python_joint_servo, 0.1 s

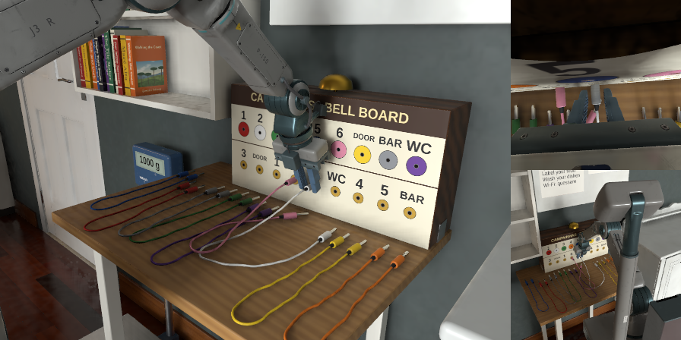R joints 1 56 8 74 -8 27 -2, 778 54 73, 40 7 -91, 18 -98 0, 24. Torso joints 575. Camera 160 -542 394, 58 75 -32, 79 -61 1
arm.servo_j([0.023, 0.973, 0.144, 1.290, -0.132, 0.466, -0.041])
arm.gripper.move(0.024)
torso.move(0.575)

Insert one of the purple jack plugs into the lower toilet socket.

arm.servo_j([0.025, 0.961, 0.145, 1.303, -0.132, 0.465, -0.041])
